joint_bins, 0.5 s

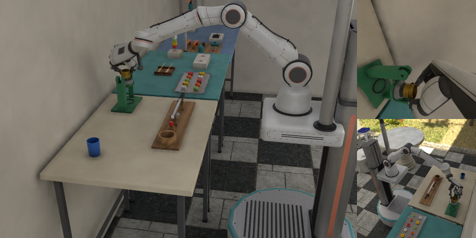R joints 0 44 69 -69 38 9, 881 -146 190, 8 -68 -73, 99 12 -1, 25, tips 21 34 176, 21 97 178, 9 64 89, -14 60 80, -31 59 73. Torso joints 505. Camera 217 1663 875, 19 -87 -45, -98 -20 -1

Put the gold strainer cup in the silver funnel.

128 130 132 121 125 138 19 128 128 128 128 128 128 128 128 128 128 128 128 128 128 128 128
